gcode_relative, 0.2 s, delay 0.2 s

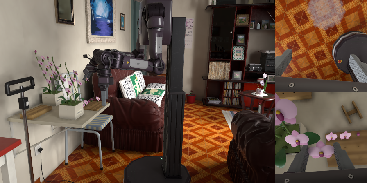R 534 -155 259, 49 -13 -86, -28 -96 -1, 47. L 342 439 253, 0 0 -100, 0 -100 0, 110. Base. Camera 246 1493 542, -6 -97 -23, -100 6 0

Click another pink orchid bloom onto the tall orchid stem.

T1 G91 G1 X20.6 Y31.4 Z28.7 A0.4 B0.0 C0.5 S40.4
